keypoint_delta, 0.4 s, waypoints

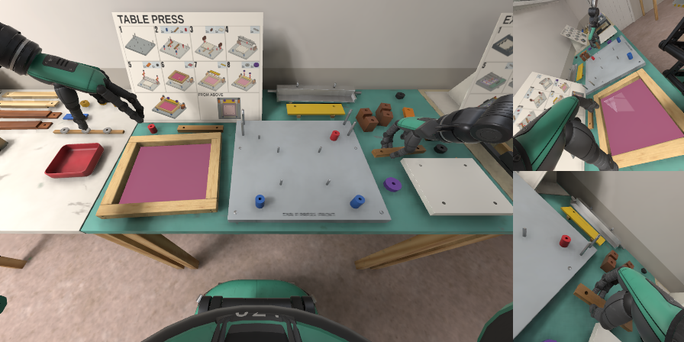R 381 403 352, 0 100 0, -14 0 99, 16, tips 16 33 123, 23 64 125, 6 64 124, -10 41 57, -22 41 51. L -328 281 336, 0 100 0, -97 0 -26, 96, tips 15 12 123, 24 -105 124, 6 -106 125, -10 -40 66, -21 -39 60. Base. Head 0 46. Camera 440, 0 82 57, 100 0 0

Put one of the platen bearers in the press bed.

R445479479505500518494500483t501519493i499489497m499490496r500502499l501499501 L499500500501500499501500499t500500500i499500500m500500500r500499501l501501501 B500500500
